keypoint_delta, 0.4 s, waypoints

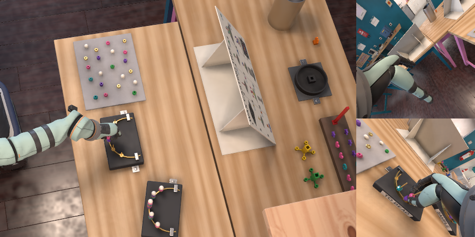R -54 1800 665, 0 100 0, 97 0 23, 7, tips 13 29 104, 20 49 105, 5 49 105. L -310 1559 1345, 0 100 0, -94 0 -34, 81, tips 13 10 103, 18 -89 104, 3 -90 105. Base. Camera 1874, 9 92 38, 100 -9 0

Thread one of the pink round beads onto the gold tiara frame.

R500507501496501498504501500t500499500i500501500m500501500 L500500500500500500500500500
